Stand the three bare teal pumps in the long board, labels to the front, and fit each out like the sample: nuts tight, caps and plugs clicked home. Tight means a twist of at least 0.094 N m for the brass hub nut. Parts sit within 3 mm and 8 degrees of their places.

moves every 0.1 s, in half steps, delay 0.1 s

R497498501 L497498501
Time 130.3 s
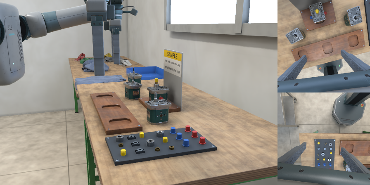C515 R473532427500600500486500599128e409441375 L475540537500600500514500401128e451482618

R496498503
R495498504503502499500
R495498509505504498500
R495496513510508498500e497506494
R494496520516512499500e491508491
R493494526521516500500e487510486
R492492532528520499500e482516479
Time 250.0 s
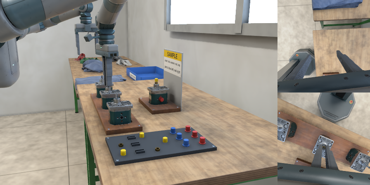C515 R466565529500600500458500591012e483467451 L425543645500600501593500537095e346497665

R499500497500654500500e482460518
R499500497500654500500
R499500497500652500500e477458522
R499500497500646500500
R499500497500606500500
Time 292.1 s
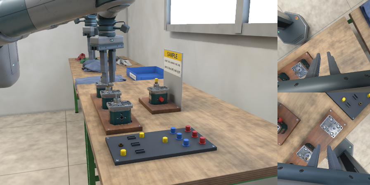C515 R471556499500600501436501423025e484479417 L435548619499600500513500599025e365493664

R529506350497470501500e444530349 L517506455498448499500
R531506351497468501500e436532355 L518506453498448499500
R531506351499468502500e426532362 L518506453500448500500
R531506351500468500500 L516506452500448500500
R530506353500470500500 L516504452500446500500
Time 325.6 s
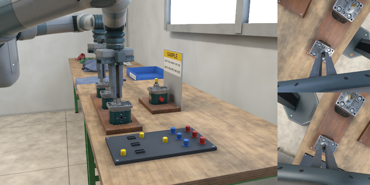C515 R479566483500600500587500549012e478478401 L454566575500600501433500425012e410498647

hold
hold
hold
hold
R496498498500454500510e500502504 L498500499500454500510
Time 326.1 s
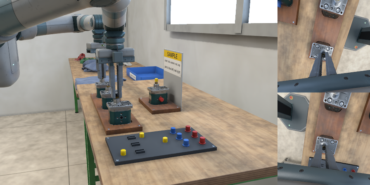C515 R479566483500600500595500532012e478477401 L454566575500600501421500439012e410498647

R498498499500410500500 L498500499500408500500e500492500
R498498499500372500500 L498498499500372500500
R498498499500358500500 L498496499500358500500
R498498499500354500500e504514500 L496496498500354500500
R497498501500352500500 L496498498500352500500
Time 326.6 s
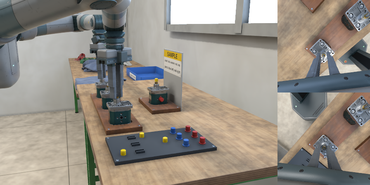C515 R479566483500600500556500583022e478479400 L454566575500600501474501403022e410497647

R498498499500352500500 L498498499500352500500
R498498499500352500500e504514500 L498500499500352500500e499494497
R498500499500352500500 L498500499500352500500
R498500499500352500500 L498498499500352500500
R497500501500352500500e504512502 L498498499500352500500
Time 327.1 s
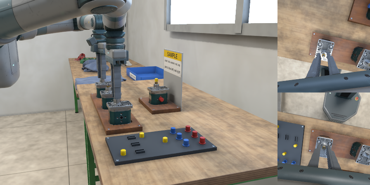C515 R479566483500600500460500592022e478481400 L454566575499600500568501426022e410496647

R497498501500350500500 L498498499500350500500e496492503
R497498501501350498500 L498498499501350498500
R498498499501352498500 L497498501501352498500
R498498499501352498500e503512499 L498498499501352498500
R498498499500352500500 L498498499500352500500
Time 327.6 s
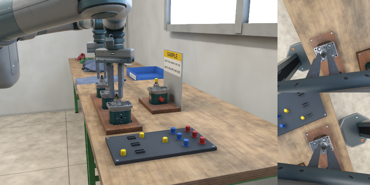C515 R479566483500600500401500515022e478484399 L454566575500600500598500518022e410495647

R498498499500352500500 L498498499500352500500
R498500499500352500500e502510501 L498500499500352500500e503492499
R498500499501352498500 L498500499500352500500
R498498499501352498500 L498498499501352498500
R498498499501350498500 L498498499501350498500
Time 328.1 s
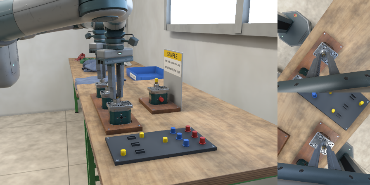C515 R479566483500600500442500418022e479486399 L454566575500600500528500596022e410493647

R498498499500350500500e502510501 L498496499501350498500e500492500
R498498499500352500500 L498498499500352500500
R497498501500352500500 L498498499500352500500
R497498501501352498500e502510501 L498498499500352500500e504490497
R498498499501358498500 L497498501500358500500
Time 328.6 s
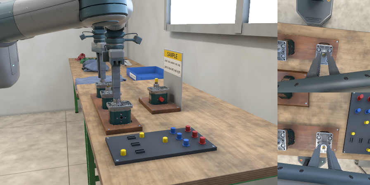C515 R479566483500600500529500404022e479488399 L454566575500600500442500581022e410492647

R498498499500396500500 L497498501500396500500
R498498499500440500500 L497498501500440500500
L498498499
hold
hold
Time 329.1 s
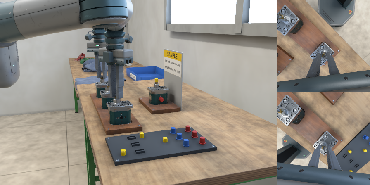C515 R479566483500600500575500434022e479489399 L454566575500600500407500538022e409491647

hold
R496498498500544500478 L498498499500544500478
R498500499500590500500e499492502 L498498499500590500500e502504501
R498500499500628500500 L498500499500628500500
R498500499500642500500 L498500499500642500500
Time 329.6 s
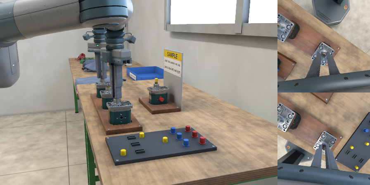C515 R479566483500600500556500417012e479489399 L454566575500600500420500561022e410491647

R498500499500648500500e500492504 L496500498500648500500e502508501
R498500499500650500500 L498500499498650499500
R498500499500650500500 L498498499498650499500
R498500499500650500500e500490504 L498498499500650500500e502508501
R498500499500650500500 L498500499500650500500
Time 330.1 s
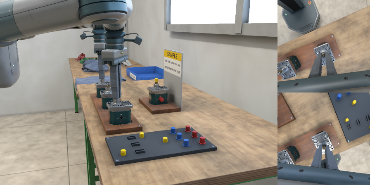C515 R479566483500600500460500408012e479487399 L454566575500600499508501600013e409493647

R498500499500650500500 L498500499500650500500
R498500499500650500500e501490507 L498500499500650500500e502508501
R498500499499650502500 L498500499500650500500
R496500498499650502500 L498500499500650500500
R496500498500650500500e500488504 L498500499500650500500e503508499
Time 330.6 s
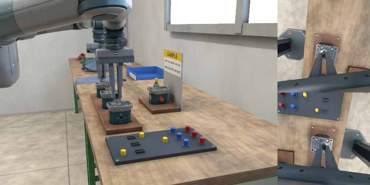C515 R479566483500600500401500485012e479485399 L454566575500600500589500546013e410494647

R496500498500650500500 L498500499500650500500
R496500498500650500500 L498500499500650500500
R496500498499650502500e500488504 L497500501500650500500e503508499
R496500498499650502500 L497500501500650500500
R496500498500650500500 L497500501500650500500
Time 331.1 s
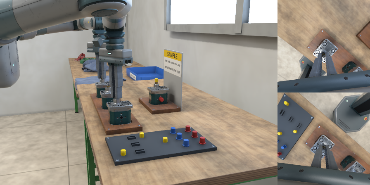C515 R479566483500600500435500576012e478483400 L454566575500600500586500448013e410496647

R496500498500650500500e499490502 L497500501502650501500
R496500498502650501500 L497500501502650501500
R496500498502650501500e498486504 L497500501502650501500e502504496
R496500500500650500500 L498500499500650500500
R496500500500652500500 L496500500500650500500
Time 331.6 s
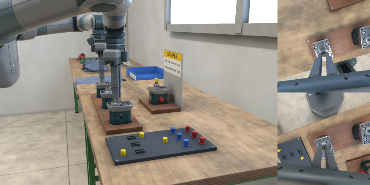C515 R479566483500600500530500595012e478480400 L454566575500600500501500400012e410497647

R496500500500652500500 L497500501500650500500e500504500
R496500500502644501500e497488505 L497500501500644500500
R496500500502606501500 L498500499500606500500
R496500500502564501500 L498500499500562500500
hold
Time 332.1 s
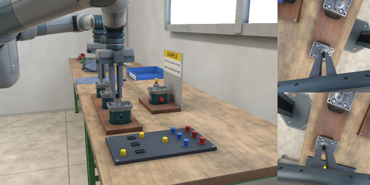C515 R479566483500600500593500536013e477477401 L454566575500600500422500437012e410498647

R496500498499512502500
hold
hold
L498498499501462498510
L498498499501424498500
